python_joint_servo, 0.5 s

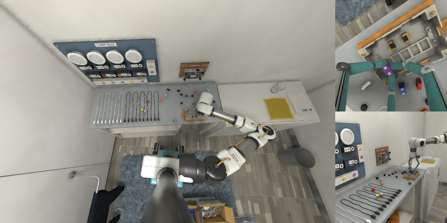R joints 72 59 -84 132 68 -91 35, 493 -229 46, 8 -8 -99, 79 62 1, 13, tips 0 -17 199, 3 2 198, -15 10 200. Torso joints 339. Base. Camera 107 4 1041, 34 4 -94, 10 -99 0
arm.servo_j([1.264, 1.032, -1.471, 2.302, 1.181, -1.585, 0.603])
arm.gripper.move(0.013)
arm.move_thumb(0.000, -0.017, 0.199)
arm.move_index(0.003, 0.002, 0.198)
arm.move_middle(-0.015, 0.010, 0.200)
torso.move(0.339)
base.move(0.000, 0.000, 0.000)

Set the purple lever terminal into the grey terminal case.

arm.servo_j([1.263, 1.028, -1.472, 2.301, 1.179, -1.585, 0.606])
arm.gripper.move(0.000)
arm.move_thumb(0.000, -0.010, 0.197)
arm.move_index(-0.003, -0.002, 0.196)
arm.move_middle(-0.006, 0.003, 0.196)
